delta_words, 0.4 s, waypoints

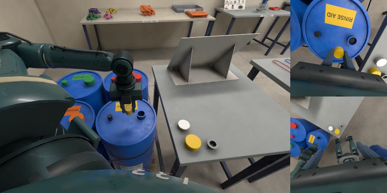R 212 21 242, 0 100 0, 77 0 -64, 110. L -67 407 347, -1 100 0, 100 1 8, 29. Base. Head 40 44. Camera 499, 0 69 72, 100 0 0

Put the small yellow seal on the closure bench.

R right 0 tipaway 0 L right 151 near 28 tipaway 0 close 29 B500500500
